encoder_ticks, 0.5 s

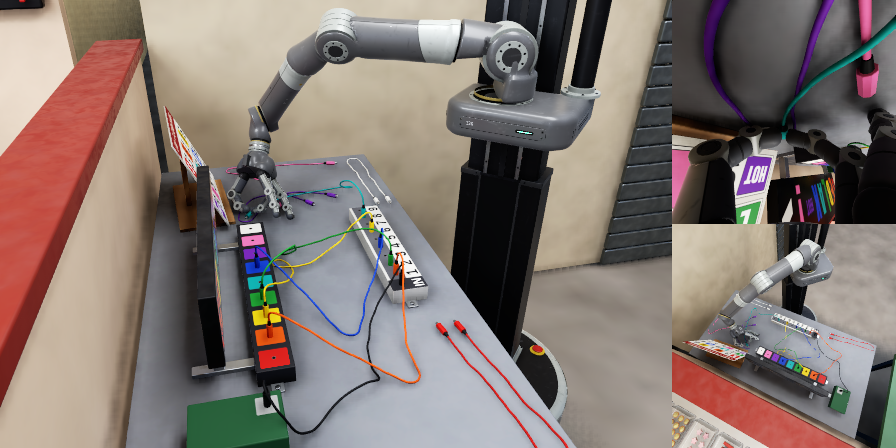R joints 63 81 -31 66 53 85 115, 327 -587 811, 57 21 -79, -17 98 14, 4, tips 0 -15 159, 30 112 167, 0 12 160, -30 102 173. Torso joints 880. Base. Camera 1370 367 1535, -74 -47 -48, -53 85 -1
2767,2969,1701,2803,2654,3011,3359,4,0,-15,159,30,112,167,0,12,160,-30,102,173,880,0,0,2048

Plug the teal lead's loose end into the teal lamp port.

2751,2895,1690,2865,2629,3030,3351,0,0,5,144,30,97,175,0,-17,138,-30,94,176,880,0,0,2048
